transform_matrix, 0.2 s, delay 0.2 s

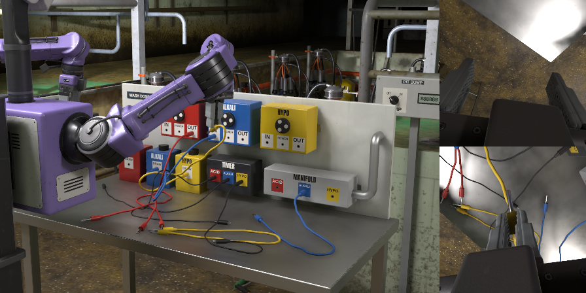R 509 -275 284, 4 8 -100, 89 -46 0, 12. L 442 232 282, -6 12 -99, -91 -42 0, 94. Base. Camera -1001 -1210 610, 83 51 -22, 52 -86 0
right matrix: 0.461 0.887 0.037 0.509 0.883 -0.463 0.080 -0.275 0.088 -0.004 -0.996 0.284; gripper: 0.012
left matrix: 0.419 -0.906 -0.060 0.442 -0.897 -0.423 0.124 0.232 -0.138 0.002 -0.990 0.282; gripper: 0.094
base: 0.000 0.000 0.000

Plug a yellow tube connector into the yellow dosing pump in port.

right matrix: 0.814 0.490 0.312 0.554 0.458 -0.872 0.172 -0.331 0.356 0.002 -0.934 0.265; gripper: 0.000
left matrix: 0.419 -0.906 -0.061 0.442 -0.897 -0.423 0.125 0.231 -0.139 0.002 -0.990 0.282
